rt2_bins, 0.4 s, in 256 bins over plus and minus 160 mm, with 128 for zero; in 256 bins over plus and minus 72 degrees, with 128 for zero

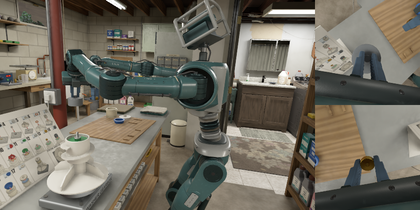R 611 -21 270, 1 0 -100, 10 99 0, 28. L 622 153 316, 31 -38 -87, -78 -62 0, 14. Base. Camera 24 1018 507, 20 -95 -22, -97 -22 5

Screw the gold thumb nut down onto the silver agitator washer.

0 128 128 128 128 128 128 255 128 128 128 128 128 128 255 128 130 129
